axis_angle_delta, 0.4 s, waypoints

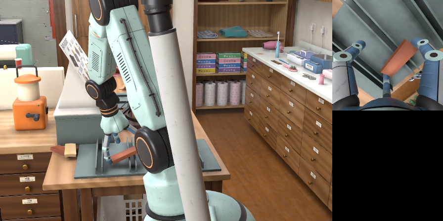R 100 -383 56, -23 -25 -94, -39 91 -14, 116, tips 0 -63 149, 61 30 147, -61 30 148. Base. Camera -26 1025 633, -1 -95 -30, -100 1 0

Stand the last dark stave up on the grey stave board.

position: 0.0 0.2 -0.3; rotation: -0.44 -0.70 -0.57 0.1; gripper: 10.2; thumb: 0.0 0.0 0.0; index: -1.3 -0.2 0.2; middle: 1.3 -0.2 0.1
base: 0.0 0.0 0.0
